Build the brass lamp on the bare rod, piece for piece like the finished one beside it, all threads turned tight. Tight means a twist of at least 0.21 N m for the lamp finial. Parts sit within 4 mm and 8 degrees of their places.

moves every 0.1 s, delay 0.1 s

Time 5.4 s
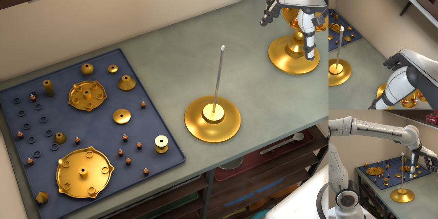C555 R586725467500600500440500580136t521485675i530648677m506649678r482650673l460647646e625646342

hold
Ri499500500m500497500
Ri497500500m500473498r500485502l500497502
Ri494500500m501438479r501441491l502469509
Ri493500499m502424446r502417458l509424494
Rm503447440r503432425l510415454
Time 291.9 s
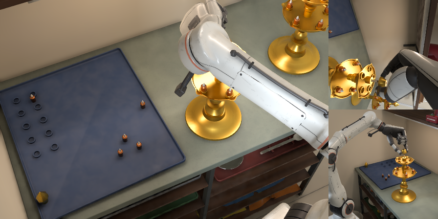C555 R538709447559571538446500584017t521540676i521592678m509564588r486561579l469560572e602687337

R501501500
R501502500
R500502500
hold
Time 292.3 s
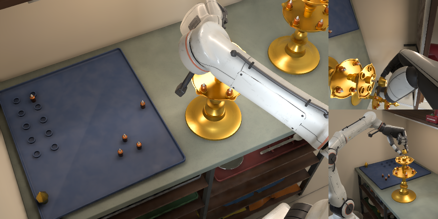C555 R538710447559571538446500584017t520540676i521592678m509564588r486561579l469560572e602687337

hold
R500500500
R500499500t503519495
R501499501
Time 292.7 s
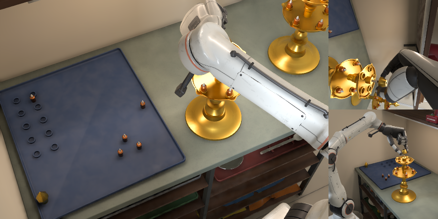C555 R538710447559571538446500584017t520540676i521592678m509564588r486561579l469560572e602687337

hold
R501500501
R501500501
hold
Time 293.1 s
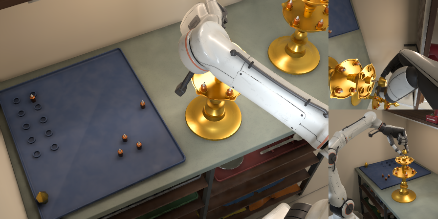C555 R538710447559571538446500584017t521540677i521592678m509564588r486561579l469560572e602687337

R501499501
R501500501
hold
hold
hold
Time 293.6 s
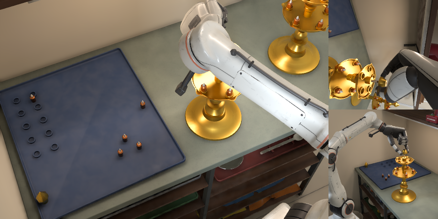C555 R538710447559571538446500584017t521540677i521592678m509564588r486561579l469560572e602687337

R501501500
hold
hold
hold
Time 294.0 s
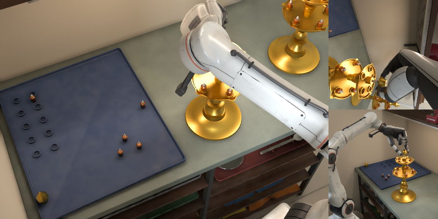C555 R538710447559571538446500584017t521540677i521592678m509564588r486561579l469560572e602687337

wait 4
R501503500
R501508500
R501512500
R501513501
R501514501
